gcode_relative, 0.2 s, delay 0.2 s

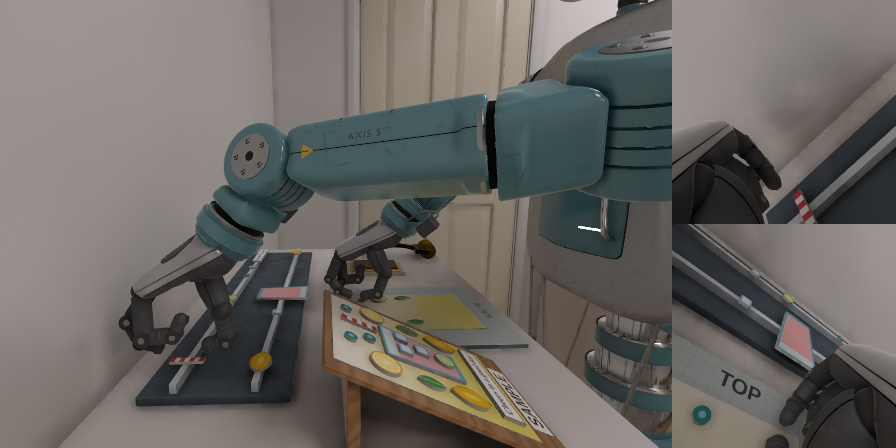R 504 18 9, 4 -1 -100, 95 -30 4, 4, tips 18 33 107, 19 59 107, 7 43 66. L 705 219 32, 0 0 -100, -100 1 0, 24, tips 16 -20 106, 16 -73 108, 6 -43 74. Base. Camera 554 576 234, -3 -98 -17, -100 3 -1

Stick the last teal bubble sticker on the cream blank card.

T1 G91 G1 X0.0 Y0.0 Z0.0 A0.0 B0.0 C0.0 S3.1
T1 M100 (middle) 0.0 0.5 0.9
T2 G91 G1 X0.0 Y0.0 Z0.0 A0.0 B0.0 C0.0 S23.7
